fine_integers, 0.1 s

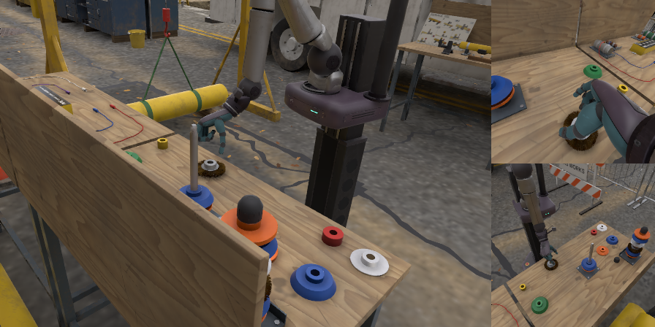R 494 -20 104, 32 38 -87, 78 -63 1, 51, tips 15 2 125, 15 92 126, 6 44 74, -10 40 66, -22 39 59. Base. Camera 1011 939 653, -50 -72 -48, -84 54 6
49416,-1974,10383,-25636,-12333,-6881,5099,1518,177,12465,1482,9178,12567,627,4375,7405,-980,4045,6581,-2157,3921,5941,0,0,0

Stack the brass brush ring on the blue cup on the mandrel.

46699,-4833,7529,-26112,-11591,-6989,5128,1565,101,12470,1553,9221,12552,628,4385,7345,-983,4107,6612,-2125,3915,5880,-18,-9,0
